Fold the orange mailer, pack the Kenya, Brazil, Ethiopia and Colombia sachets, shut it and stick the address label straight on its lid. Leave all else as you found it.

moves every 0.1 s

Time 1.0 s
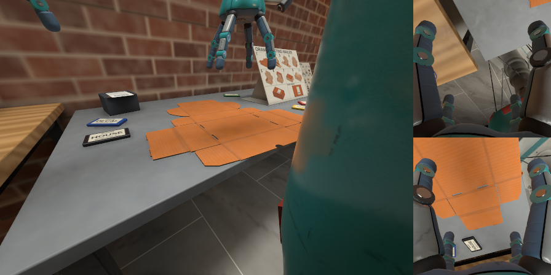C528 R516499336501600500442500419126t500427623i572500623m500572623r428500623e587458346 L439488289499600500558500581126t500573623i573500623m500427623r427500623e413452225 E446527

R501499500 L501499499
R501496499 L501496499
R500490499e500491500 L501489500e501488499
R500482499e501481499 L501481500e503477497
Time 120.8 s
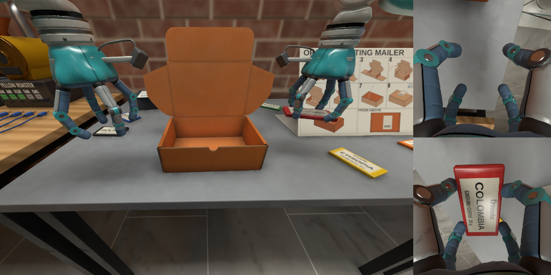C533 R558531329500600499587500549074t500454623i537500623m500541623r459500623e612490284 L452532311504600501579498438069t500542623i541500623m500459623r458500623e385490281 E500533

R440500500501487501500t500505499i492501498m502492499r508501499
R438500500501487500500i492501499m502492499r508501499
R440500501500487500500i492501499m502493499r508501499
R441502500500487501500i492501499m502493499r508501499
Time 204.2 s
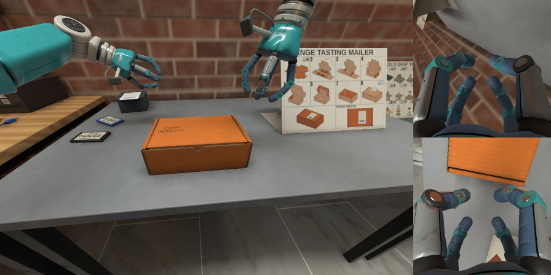C533 R533521335476597497551515585044t500471623i528500623m500528623r472500623e600481292 L452524380576551540467583455030t500521623i522500623m500479623r479500623e412506287 E500533

R519494507496521503500 L464498509480468483500
R506496502 L466498508481467485500
L466498507481465486500
R500499499 L467498506482463487500
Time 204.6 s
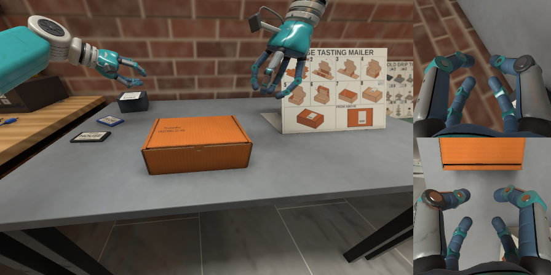C533 R536520336474597497561518577044t500471623i528500623m500528623r472500623e604481290 L436523384561550562517568428030t500522623i522500623m500479623r479500623e405513281 E500533

L468498506483462488500
L468497506483463489500
L468498507483463489500
L468502508484463490500
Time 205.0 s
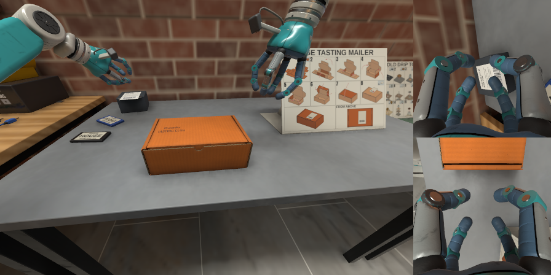C533 R537520336474597497560518578044t500471623i528500623m500528623r472500623e604481290 L421523388530560574566544439030t500522623i522500623m500479623r479500623e403515279 E500533

L475515510490471493500
L482527511497481496500
L490522507500490498500
hold
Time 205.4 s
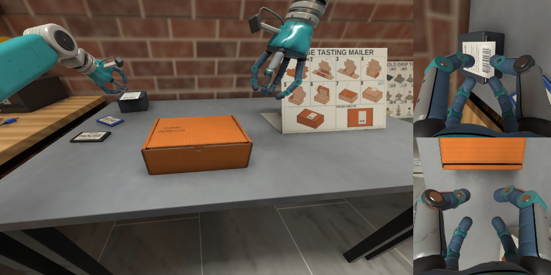C533 R537520336474597497560518578044t500471623i528500623m500528623r472500623e604481290 L414532391514563576582536455030t500522623i522500623m500479623r479500623e407516280 E500533

hold
R500498499
L500501499501500500500
L498517500508500502500
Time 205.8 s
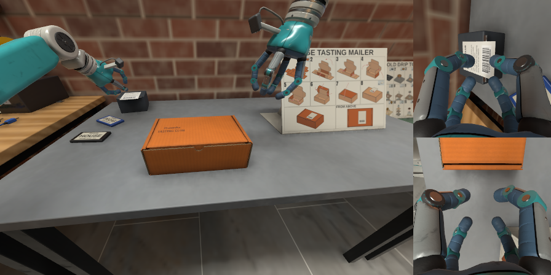C533 R537520336474597497560518578044t500471623i528500623m500528623r472500623e604481290 L414533392514561578581538456030t500522623i522500623m500479623r479500623e407516280 E500533

L496535502515500504500
L496535508515500504500
L498522516511500503500
L500511520507500502500
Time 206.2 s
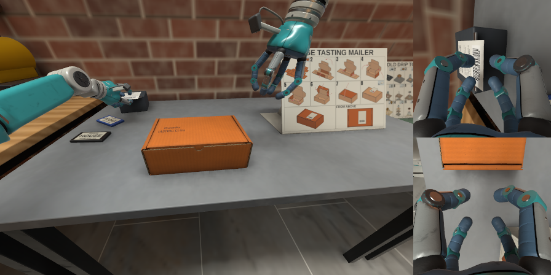C533 R537520336474597497560518578044t500471623i528500623m500528623r472500623e604481290 L413546397512546588579550464030t500522623i522500623m500479623r479500623e409521277 E500533

L500506519504500501500
L500501512
hold
hold
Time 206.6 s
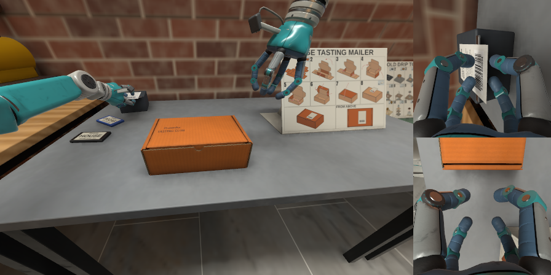C533 R537520336474597498560518578044t500471623i528500623m500528623r472500623e604481290 L412547401511544589578551465030t500522623i522500623m500479623r479500623e412515282 E500533

L500498499
hold
Lt500495500i495500500m500504500r505500500
L500498499
Lt500495500i494500500m500504500r505500500
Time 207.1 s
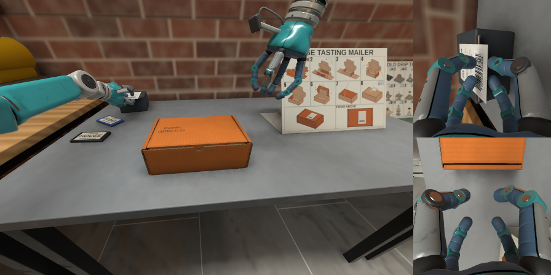C533 R537520336474597497560518578044t500471623i528500623m500528623r472500623e604481290 L412547402511544589579551465023t500518623i518500623m500481623r482500623e412515282 E500533

Lt500495500i494500500m500505500r505500500
Lt500495500i494500500r505500500
Lt500495500i494500500m500505500r505500500
Lt500495500i494500500m500505500r505500500
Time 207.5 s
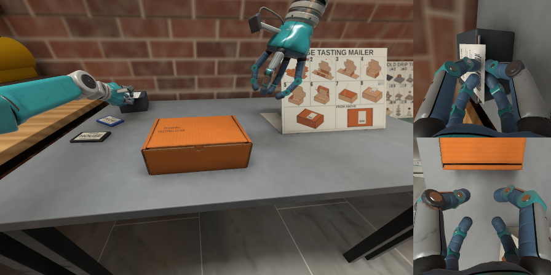C533 R537520336474597497560518578044t500471623i528500623m500528623r472500623e604481290 L412547402511544589579551465012t500512623i512500624m500486623r487500623e412515282 E500533

Lt500495500i494500499m500505500r505500500
Lt500495500i494500499m500501500r506500500
Lt500500499i494500499r506500499
Li499500499m500500499r506500499
